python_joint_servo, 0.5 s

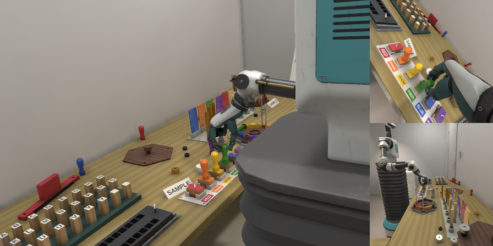R joints 6 38 91 55 -64 -29, 460 -407 85, 0 0 -100, 90 44 0, 17, tips 14 30 124, 24 61 125, 6 62 126, -10 40 66, -21 39 59. Torso joints 451. Base. Camera -100 547 546, 56 -76 -32, -82 -56 -10
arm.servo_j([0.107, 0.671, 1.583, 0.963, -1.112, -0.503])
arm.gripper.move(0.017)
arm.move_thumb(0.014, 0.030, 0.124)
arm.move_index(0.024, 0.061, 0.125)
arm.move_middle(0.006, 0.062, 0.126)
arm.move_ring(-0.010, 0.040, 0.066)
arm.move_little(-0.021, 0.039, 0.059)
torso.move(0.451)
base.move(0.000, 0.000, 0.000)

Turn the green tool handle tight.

arm.servo_j([0.043, 0.452, 1.681, 0.204, -1.121, 0.420])
arm.gripper.move(0.000)
arm.move_thumb(0.017, 0.055, 0.115)
arm.move_index(0.022, 0.049, 0.121)
arm.move_middle(0.005, 0.049, 0.119)
arm.move_ring(-0.010, 0.040, 0.060)
arm.move_little(-0.020, 0.040, 0.054)
